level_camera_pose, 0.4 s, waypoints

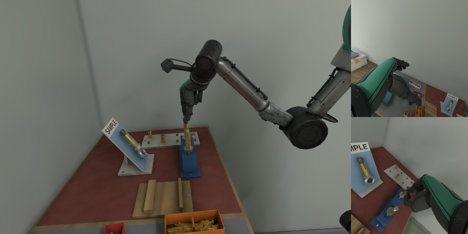R 21 220 651, -10 99 5, -24 -7 97, 5, tips 16 32 124, 16 60 125, 6 45 63, -10 43 56, -22 42 50. L 128 -171 146, -53 60 59, 78 8 62, 96, tips 15 12 123, 21 -106 124, 4 -106 125, -13 -107 122, -28 -104 102. Base. Camera 398, -2 33 94, 100 7 0
R505555413490599505476493597005t500500500i500500500m500500500r500500500l500500500 L532457287447560559578508562096t500500500i500500500m500500500r500500500l500500500 B500500500

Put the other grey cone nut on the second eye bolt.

R506557407500600500475499597000t501510497i501490497
